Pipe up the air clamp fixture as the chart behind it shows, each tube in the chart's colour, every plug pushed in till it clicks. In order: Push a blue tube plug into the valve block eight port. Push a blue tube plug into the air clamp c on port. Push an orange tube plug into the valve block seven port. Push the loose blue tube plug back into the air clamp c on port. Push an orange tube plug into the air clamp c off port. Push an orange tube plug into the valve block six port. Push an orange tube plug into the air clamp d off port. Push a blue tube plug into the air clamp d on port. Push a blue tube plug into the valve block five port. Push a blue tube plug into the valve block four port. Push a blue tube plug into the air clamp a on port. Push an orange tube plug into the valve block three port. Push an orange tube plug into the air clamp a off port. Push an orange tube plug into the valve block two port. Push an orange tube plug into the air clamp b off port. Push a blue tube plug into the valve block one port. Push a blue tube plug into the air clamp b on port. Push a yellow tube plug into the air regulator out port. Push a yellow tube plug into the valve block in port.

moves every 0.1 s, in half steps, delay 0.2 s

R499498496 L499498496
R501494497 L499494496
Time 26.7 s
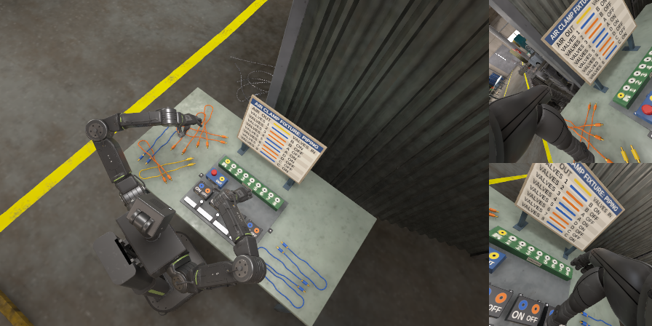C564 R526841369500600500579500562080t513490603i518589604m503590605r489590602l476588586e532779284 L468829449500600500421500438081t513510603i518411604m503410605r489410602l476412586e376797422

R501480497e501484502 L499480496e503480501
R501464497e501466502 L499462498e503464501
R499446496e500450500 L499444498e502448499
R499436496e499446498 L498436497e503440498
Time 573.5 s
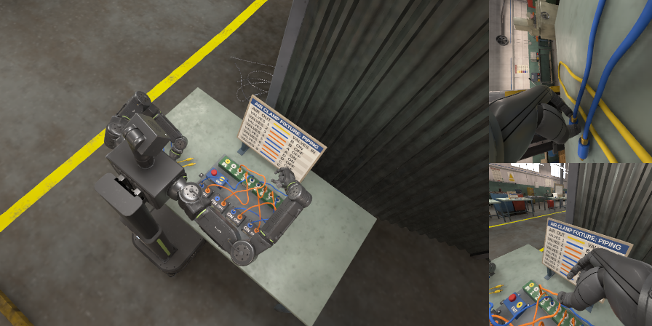C564 R562803382448582523539500592014t513521604i513558605m505536563r492534555l482533550e529797302 L433911423516574435597500524002t512472604i513451605m505463557r492466551l482467546e397838488

L497498500
Lm500499498r500499498l500499499
hold
hold
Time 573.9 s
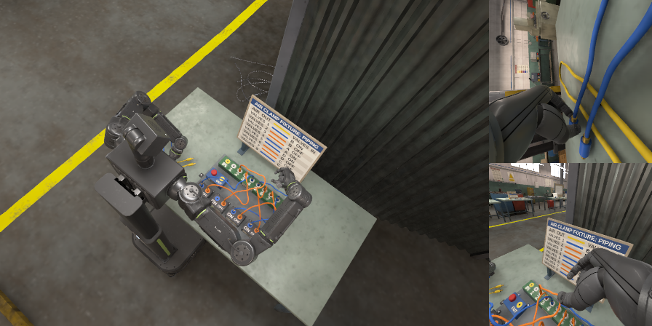C564 R562803382448582523539500592014t513521604i513558605m505536563r492534555l482533550e529797302 L433911423516574435597500524002t512472604i513451605m505463554r492466549l482466544e397838488

L497502500
L497506500t503480492i504519491r500499500
Lt501493498i501507498
Lt500501500i500499500r500501500
Lt500501500i500499500r500501500
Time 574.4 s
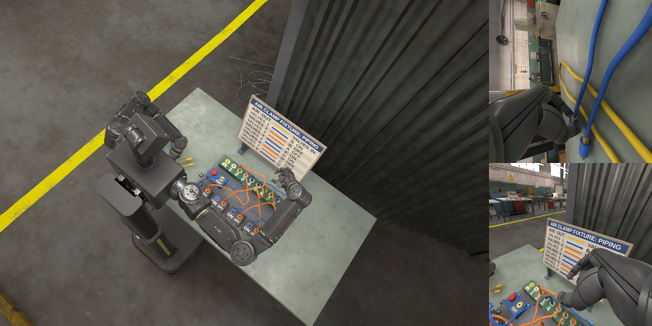C564 R562803382448582523539500592014t513521604i513558605m505536563r492534555l482533550e529797302 L433911423516574435597500524002t512472604i513451605m505462553r492465547l482465543e397838488

Lt500502500i500499500
Lt500502500i500498500
Lt500503500i499498500
hold
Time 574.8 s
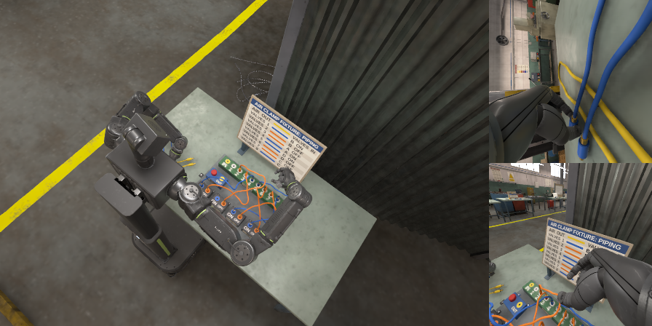C564 R562803382448582523539500592014t513521604i513558605m505536563r492534555l482533550e529797302 L433911423516574435597500524006t512474604i513449605m505462553r492466548l482465543e397838488

Li500498500m500500502r500500501l500500501
Lm500503504r500502502l500501503
L497496500m500501506r500501505
Li500499500m500500503l501502503
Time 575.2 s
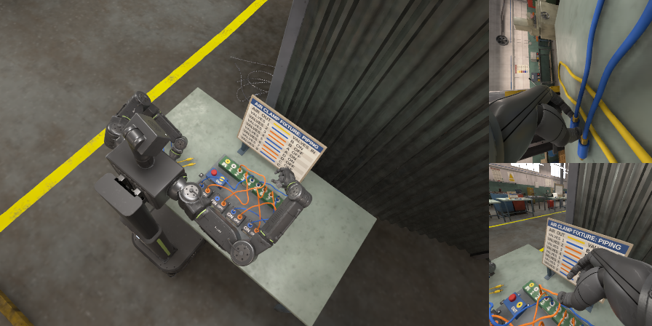C564 R562803382448582523539500592014t513521604i513558605m505536563r492534555l482533550e529797302 L433911423516574435597500524010t512477604i513446605m506463554r492466548l482465544e397838488

Lm500500502l501501503
Lm500500502r500500502
hold
Lm500500502r500500502l500500501
Lm500500502l500500501
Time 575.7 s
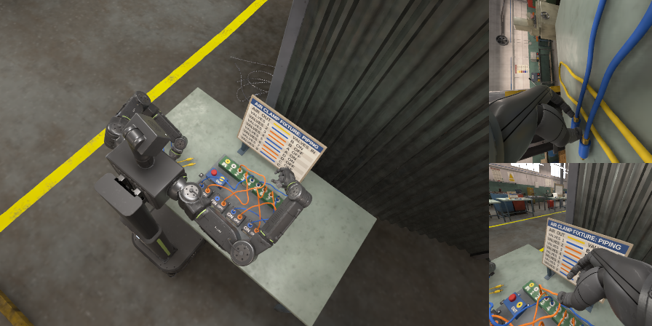C564 R562803382448582523539500592014t513521604i513558605m505536563r492534555l482533550e529797302 L433911423516574435597500524010t512477604i513445605m506464559r492467554l483467549e397838488

L500500500l500500501
L500502500m500500502
L500502500t501496501i500505500m500499502
L500502500
Lt500496500i500506500
L499500501t500494500i501506500
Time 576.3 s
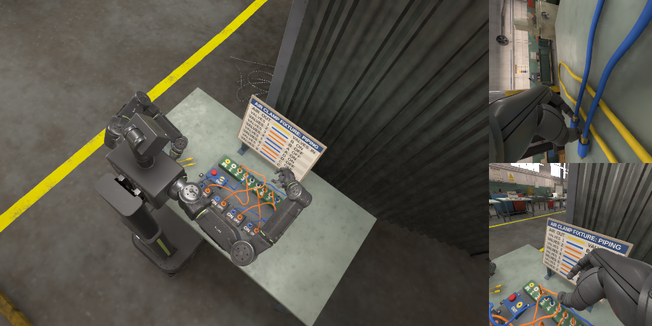C564 R562803382448582523539500592014t513521604i513558605m505536563r492534555l482533550e529797302 L434911423516574435597500524007t512475605i513447606m506464562r492467555l482467550e397838488

L499498501t501493498i501507498m500500499
L499494501t502483494i503516493m500500497r499499499l500500499
L499492499t503474488i505525487r500500497l500500498
Lt503472487i505526486m500500497
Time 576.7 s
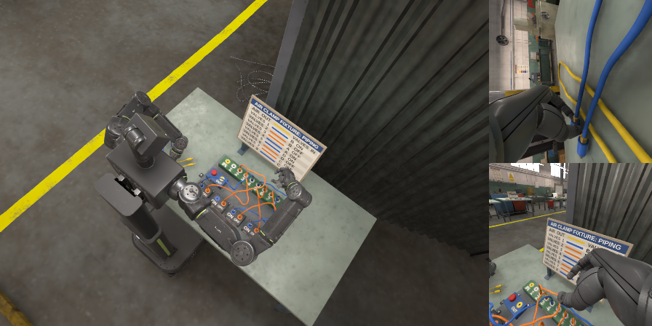C564 R562803382448582523539500592014t513521604i513558605m505536563r492534555l482533550e529797302 L434911423516574435597500524004t512473605i513450606m506463562r492467555l482467550e397838488

Lt503472487i505526486m500500497r500500498l501500498
L497498500r500500498l501499498
Lt504473487m500500497r500500498
Lr500500498l500500498
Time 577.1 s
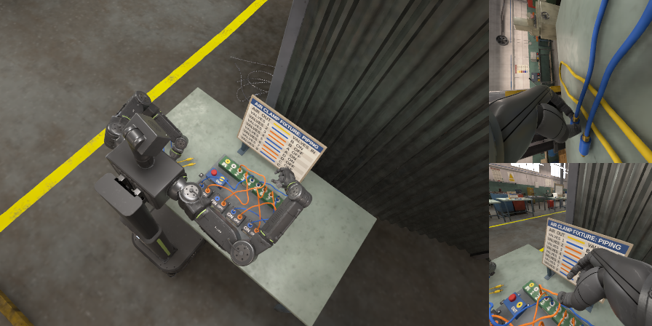C564 R562803382448582523539500592014t513521604i513558605m505536563r492534555l482533550e529797302 L434910423516574435597500524002t512471604i514451605m506463558r492467552l483467547e397838488

hold
Li505527486m500500498r500500498l500500498
L497498500
L497480500501498501500
L497456503501494501500m500499498r500499499l500499499e489472514
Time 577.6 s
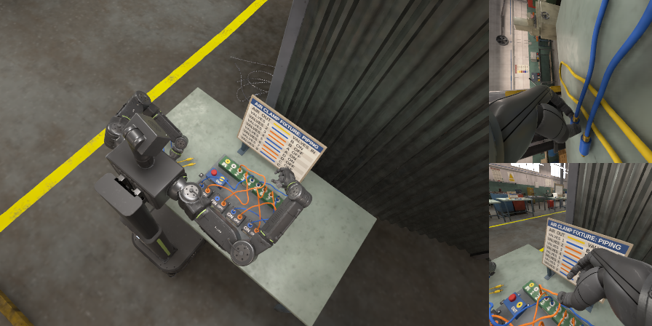C564 R562803382448582523539500592014t513521604i513558605m505536563r492534555l482533550e529797302 L434910423516574435597500524002t512471604i514451605m506463556r492467550l482467545e397838488

L495418509503482506500e471450525
L493386513504472507500e450432529
L492364517504464510500e436424527
L492354517505460513500r499499499l500499499e427422521
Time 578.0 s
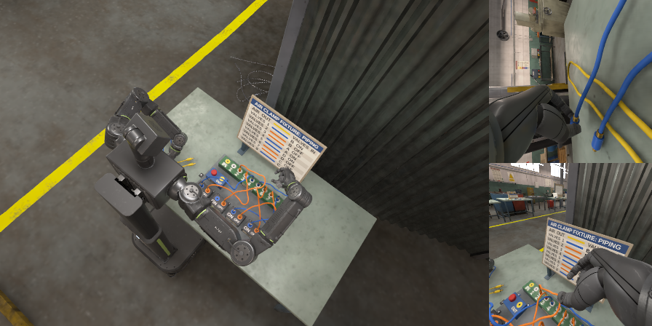C564 R562803382447582523539500592014t513521604i513558605m505536563r492534555l482533550e529797302 L434902424518575437596501529002t512471604i513451605m506462553r492466548l482466543e395834490

L491352519503458514500e425420514
L491350519502458513500e422422506
L492350520500456511500e418422499
L493352521499454507500e411428489
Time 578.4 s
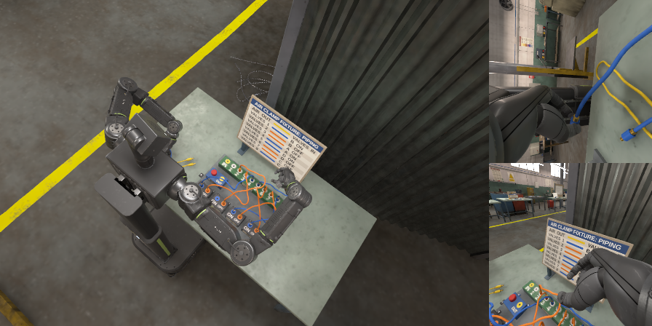C564 R562803382447582523539500592014t513521604i513558605m505536563r492534555l482533550e530797302 L433878428527579445586506551002t512471604i513451605m506462553r491465547l482465543e384821494

L493352524497452503500e403432480
L494354527497450497500e396438470
L494354530497448492500e396446456
L494356530498446487500
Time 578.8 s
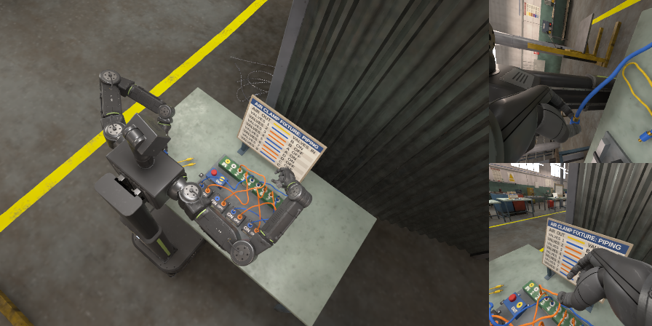C564 R562803382447582523539500592014t513521604i513558605m505536563r492534555l482533550e530797302 L433857432536580453572508569002t512471604i513451605m506462553r491465547l482465543e369808493

L496356530500446486500
L498356531501444484500
L499356533502444483500
L499356533502444483500
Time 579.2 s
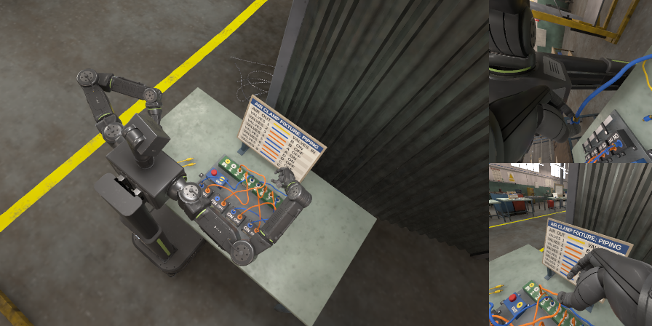C564 R562803382447582523539500592014t513521604i513558605m505536563r492534555l482533550e530798302 L433833437553578467548505587002t512471604i513451605m506462553r491465547l482465543e352800486

L499356535504444484500
L501356537505444486500
L508358544505446486500
L512362551504446487500e510464501
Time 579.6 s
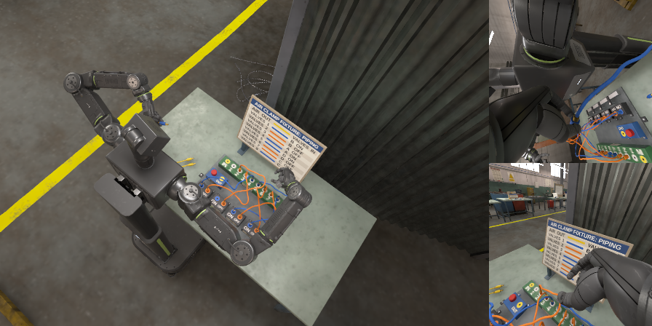C564 R562803382447582523539500592014t513521604i513558605m505536563r492534555l482533550e530798302 L434806445568573491514499599002t512471604i513451605m506462553r491465547l482465543e342797478

L523370563501448490500e523456511
L530376576500450492500
L539386587497452494500
L545394595494454494500
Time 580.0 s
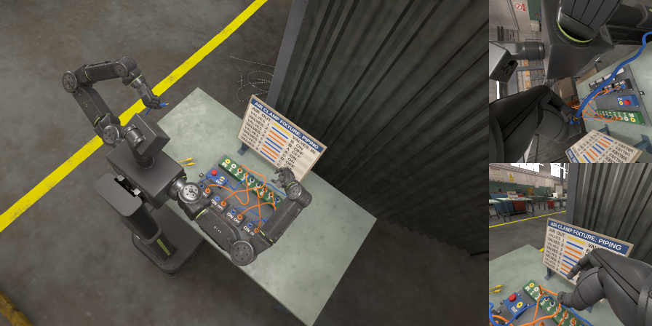C564 R562803382448582523539500592014t513521604i513558605m505536563r492534555l482533550e530797302 L437784454571569514484496599002t513471604i513451605m506462553r491465547l482465543e342792478

L550402601493456496500
L550406604491456495500
L553410606493456496500e561440514
L555414605493454496500
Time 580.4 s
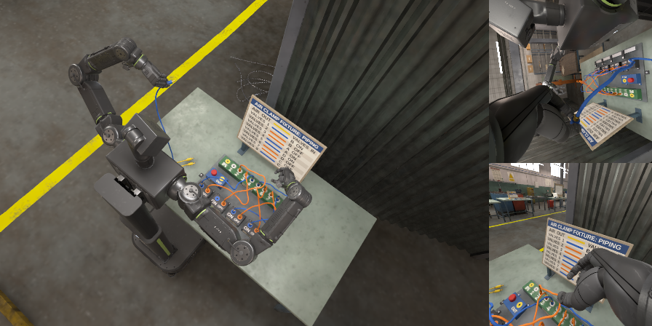C564 R562803382448582523539500592014t513521604i513558605m505536563r492534555l482533550e530797302 L445767470567569529460500592002t513471604i513451605m506462553r491465547l482465543e351783482

L541436581494464497500
hold
L507484518
hold
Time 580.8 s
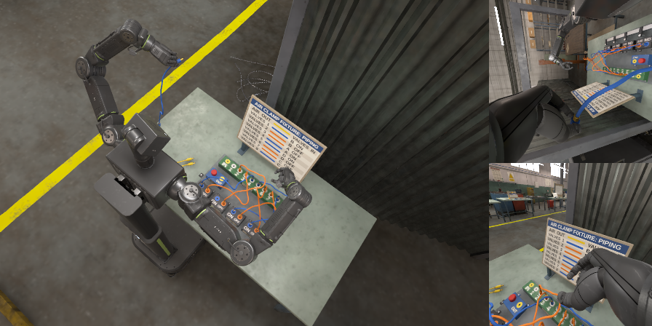C564 R562803382448582523539500592014t513521604i513558605m505536563r492534555l482533550e530797302 L453755486560570539441505581002t513471604i513451605m506462553r491465547l482465543e360774484

L496498502501498499500
hold
L502502504500496500500
L519520524494482506500
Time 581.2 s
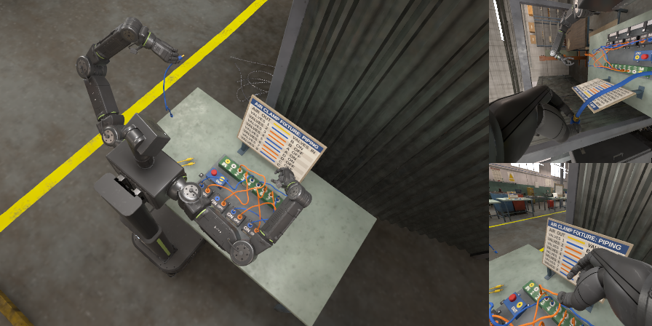C564 R562803382448582523539500592014t513521604i513558605m505536563r492534555l482533550e530797302 L453754488559569541439505579002t513471604i513451605m506462553r491465547l482465543e362773484

L539544543490468513500
L543582539486462520500
L539612520486466523500e507510507
L528634502485470524500e499518507
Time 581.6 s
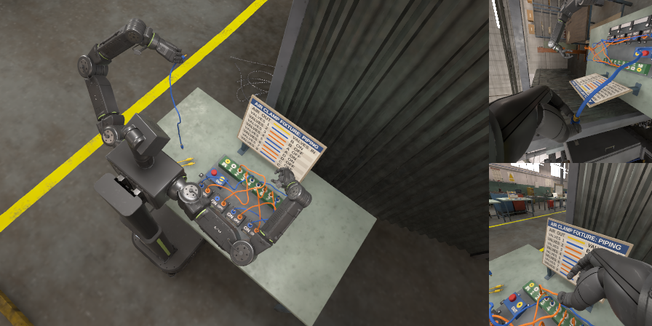C564 R562803382448582523539500592014t513521604i513558605m505536563r492534555l482533550e530797302 L456757491554572544433505574002t513471604i513451605m506462553r491465547l482465543e363773485

L522642494484474523500e496520507
L521644490482476522500
L522644488481476523500
L527642484478476523500
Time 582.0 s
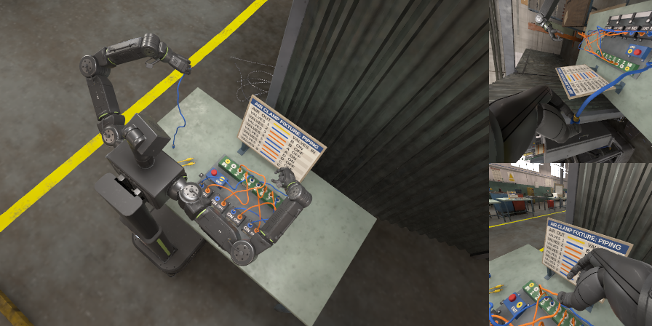C564 R562803382448582523539500592014t513521604i513558605m505536563r492534555l482533550e530797302 L462777494535582546420501560002t513471604i513451605m506462553r491465547l482465543e364775486

L532640478472474523500e537516519
L538638472468472522500e544514520
L539636468462470522500e554514521
L543634464457470519500e564520523
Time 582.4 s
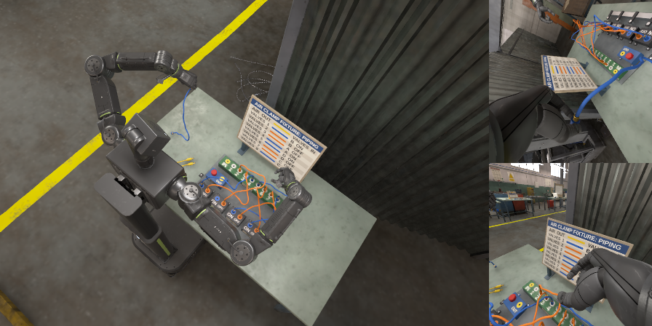C564 R562803382448582523539500592014t513521604i513558605m505536563r492534555l482533550e530797302 L467805491515592537412496546002t513471604i513451605m506462553r491465547l482465543e368779489

L547630459452470518500e570526522
L551630455449468515500
L551628455447468513500
L551628452445466511500
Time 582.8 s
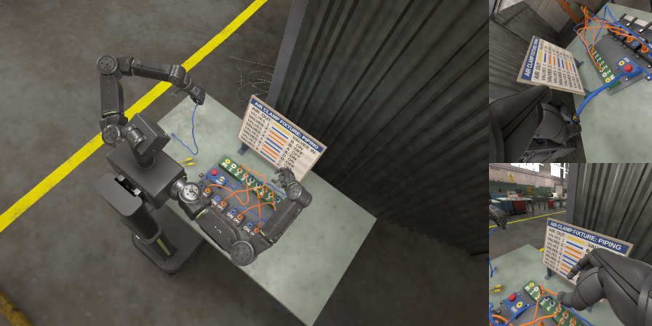C564 R562803382448582523539500592014t513521604i513558605m505536563r492534555l482533550e529797302 L474827484499599514405494532002t513471604i513451605m506462553r491465547l482465543e377781493

L550628454445466508500e565566515
L550628454445468506500e567574511
L553628454446468504500
L558622448446470501500
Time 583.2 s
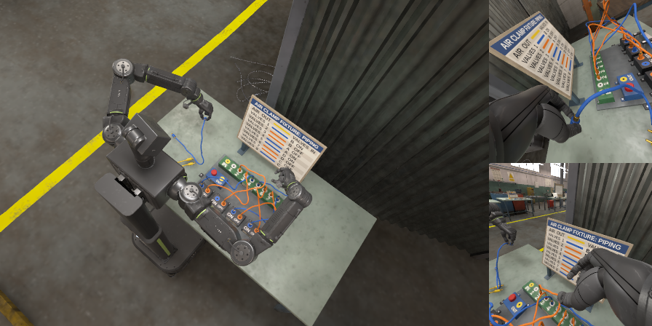C564 R562803382448582523539500592014t513521604i513558605m505536563r492534555l482533550e529797302 L483849475492598483401494515002t513471604i513451605m506462553r491465547l482465543e389790496

L565616443450474500500
L576604435453480500500
L587590429458486498500e587604473
L597576421462492497500e597600460
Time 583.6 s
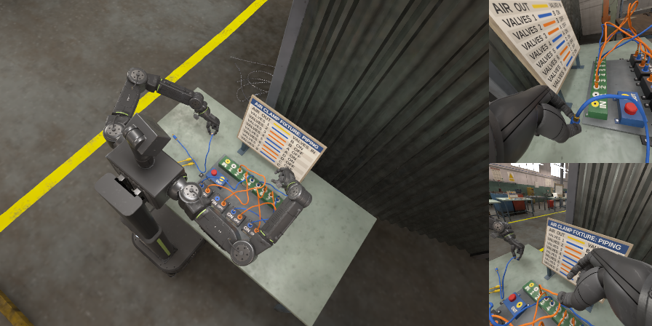C564 R562803382448582523539500592014t513521604i513558605m505536563r492534555l482533550e529797302 L493869466494588453400494501002t513471604i513451605m506462553r491465547l482465543e400805496

L600562418469494495500
L594550419474496495500
L585542423479494493500
L566532431484490490500
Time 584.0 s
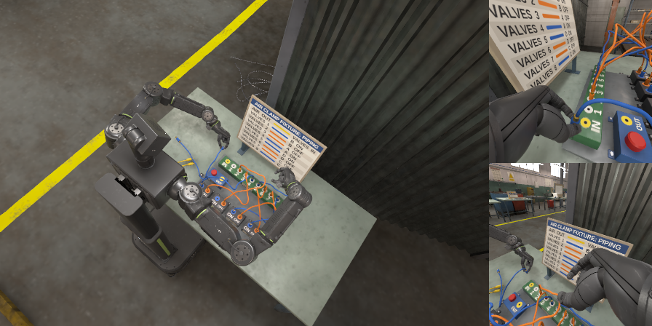C564 R563803382448582523539500592014t513521604i513558605m505536563r492534555l482533550e529797302 L509881452497576435400494498002t513471604i513451605m506462553r491465547l482465543e415821491

L551526438490486488500
L534518450495484487500
L523512461498486487500
L512506479500490492500
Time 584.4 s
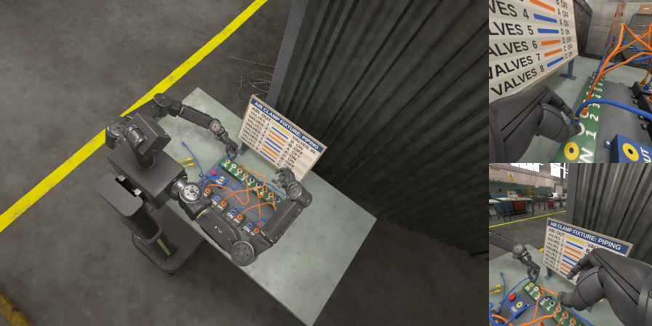C564 R562803382448582523539500592014t513521604i513558605m505536563r492534555l482533550e529797302 L521887440503570429400498493002t513471604i513451605m506462553r491465547l482465543e425832483

L505502489
hold
hold
hold
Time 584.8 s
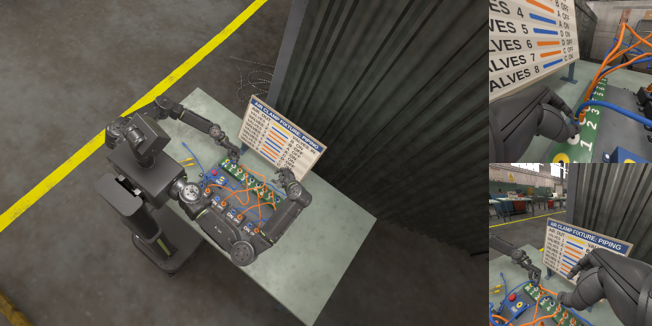C564 R562803382448582523539500592014t513521604i513558605m505536563r492534555l482533550e529797302 L523888437510569429401502488002t513471604i513451605m506462553r491465547l482465543e427834481

hold
hold
hold
L494496500t505473488r500499500
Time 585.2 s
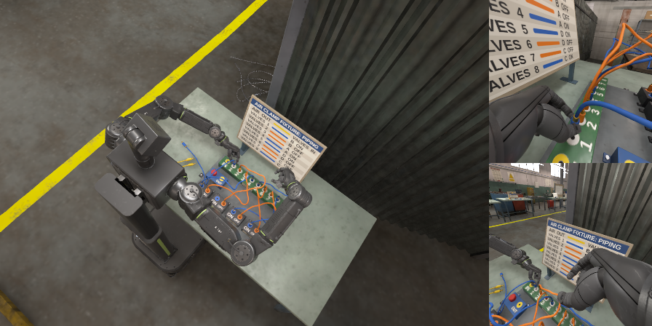C564 R562803382448582523539500592014t513521604i513558605m505536563r492534555l482533550e529797302 L523888436510569429401502488002t512471604i513451605m506462553r491465547l482465543e427834481

Le504492501
hold
L497498500
hold
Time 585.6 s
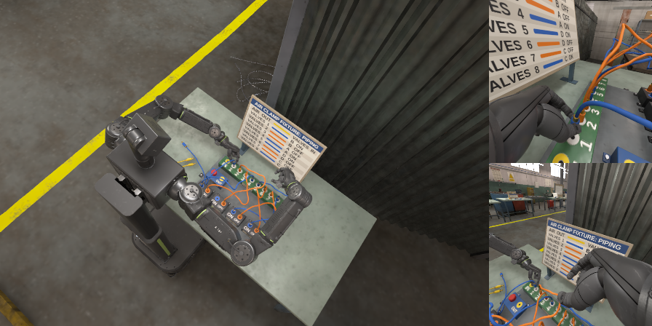C564 R562803382448582523539500592014t513521604i513558605m505536563r492534555l482533550e529797302 L523888437510569429401502488003t513472604i513451605m506462553r491464547l482465543e427833481

hold
hold
hold
hold
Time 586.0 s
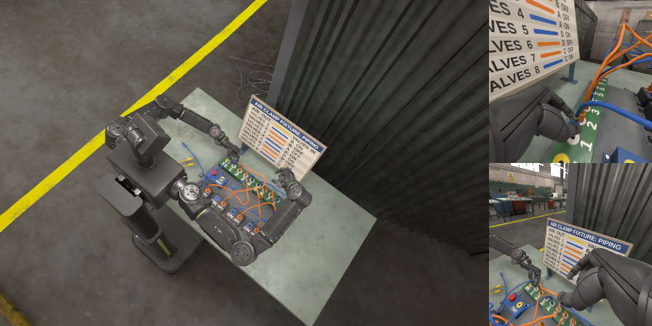C564 R562803382448582523539500592014t513521604i513558605m505536563r492534555l482533550e529797302 L523888437510569429401502488003t513472604i513451605m506462553r491464547l482465543e427833481

hold
hold
hold
hold
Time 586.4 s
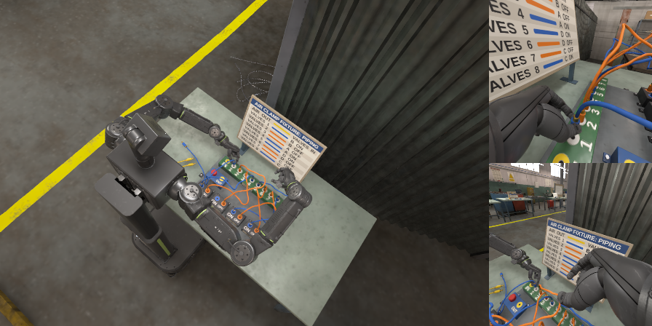C564 R562803382448582523539500592014t513521604i513558605m505536563r492534555l482533550e529797302 L523888437510569429401502488003t513472605i513451605m506462553r491464547l482465543e427833481

hold
hold
hold
hold
hold
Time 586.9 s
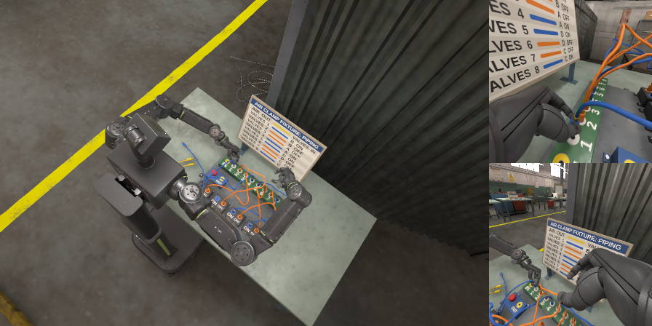C564 R562803382448582523539500592014t513521604i513558605m505536563r492534555l482533550e529797302 L523888437510569429401502488003t513472605i513451605m506462553r491464547l482465543e427833481

hold
hold
hold
hold
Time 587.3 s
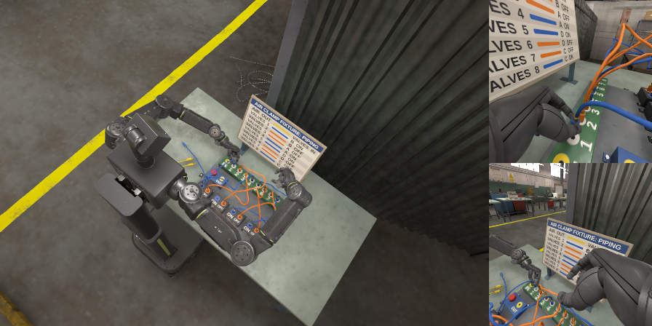C564 R562803382448582523539500592014t513521604i513558605m505536563r492534555l482533550e529797302 L523888437510569429401502488003t513472605i513451605m506462553r491464547l482465543e427833481

hold
hold
hold
hold
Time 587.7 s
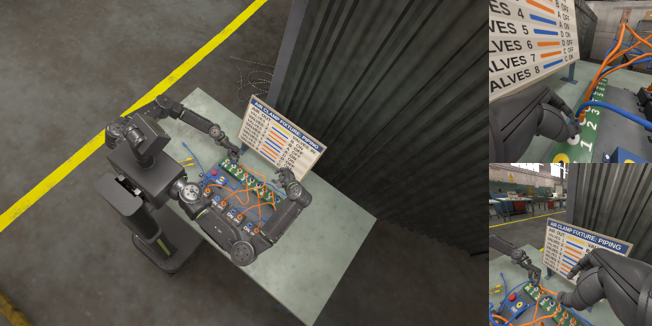C564 R562803382448582523539500592014t513521604i513558605m505536563r492534555l482533550e529797302 L523888437510569429401502488003t513472605i513451605m506462553r491464547l482465543e427833481

hold
hold
hold
hold
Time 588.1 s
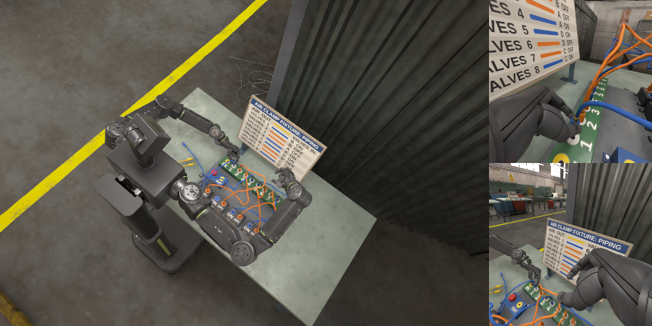C564 R562803382448582523539500592014t513521604i513558605m505536563r492534555l482533550e529797302 L523888437510569429401502488003t513472605i513451605m506462553r491464547l482465543e427833481

hold
hold
hold
hold
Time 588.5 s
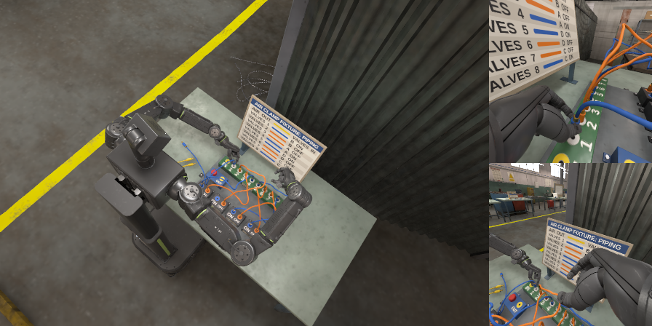C564 R562803382448582523539500592014t513521604i513558605m505536563r492534555l482533550e529797302 L523888437510569429401502488003t513472605i513451605m506462553r491464547l482465543e427833481

hold
hold
hold
hold
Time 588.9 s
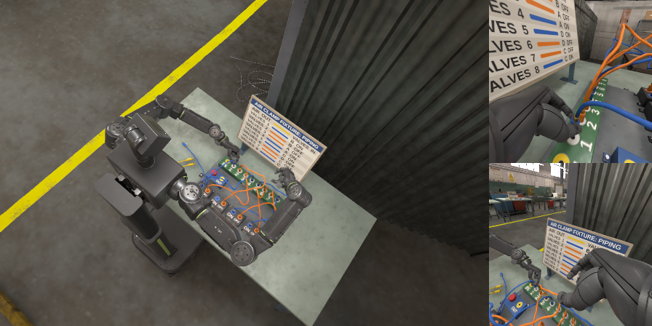C564 R562803382448582523539500592014t513521604i513558605m505536563r492534555l482533550e529797302 L523888437510569429401502488003t513472605i513451605m506462553r491464547l482465543e427833481

hold
hold
hold
hold
hold
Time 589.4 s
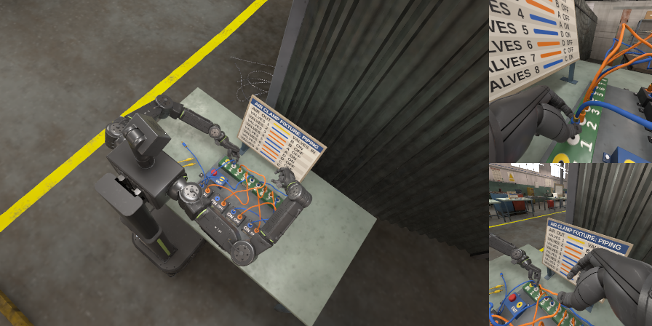C564 R562803382448582523539500592014t513521604i513558605m505536563r492534555l482533550e529797302 L523888437510569429401502488003t513472605i513451605m506462553r491464547l482465543e427833481

hold
hold
hold
hold
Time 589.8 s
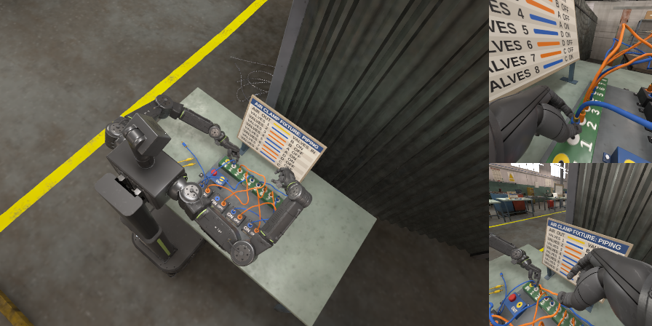C564 R562803382448582523539500592014t513521604i513558605m505536563r492534555l482533550e529797302 L523888437510569429401502488003t513472605i513451605m506462553r491464547l482465543e427833481

hold
hold
hold
hold
hold
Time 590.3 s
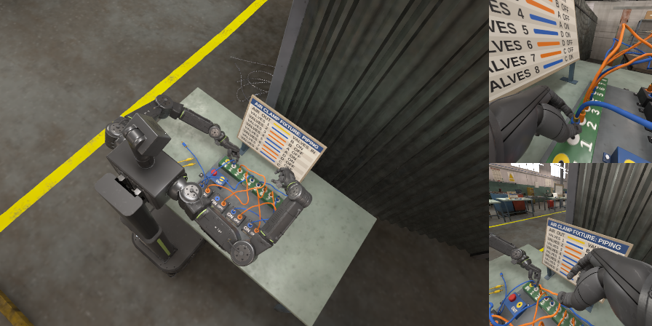C564 R562803382448582523539500592014t513521604i513558605m505536563r492534555l482533550e529797302 L523888437510569429401502488003t513472605i513451605m506462553r491464547l482465543e427833481

hold
hold
L497508497
L497516494
L497516494
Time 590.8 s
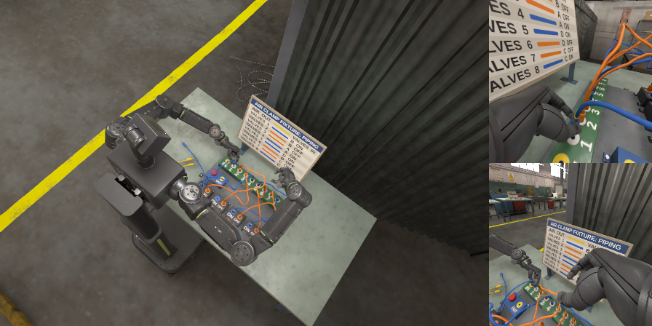C564 R562803382448582523539500592014t513521604i513558605m505536563r492534555l482533550e529797302 L523888437510569429401502488003t513472605i513451605m506462553r491464547l482465543e427833481

L498512496
L499508499
L497506500
L497506500
